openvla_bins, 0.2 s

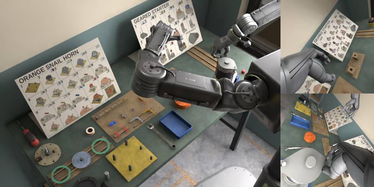R 373 -170 1471, 4 66 75, -100 6 0, 0, tips 15 31 89, 16 49 91, 6 36 56, -8 35 50, -18 34 45. L 74 -184 1366, 1 67 74, 25 72 -65, 37, tips 13 -14 105, 20 -64 105, 6 -64 106, -8 -34 55, -18 -32 50. Base. Camera 1164, -1 -67 -74

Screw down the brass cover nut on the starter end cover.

128 127 129 130 164 170 1 128 129 127 128 128 128 128 128 128 127 129 127 128 128 128 128 128 128 128 128 128 116 128 128 128 128 128 128 128 128 128 128 128 128 128 128 128 128 128 128
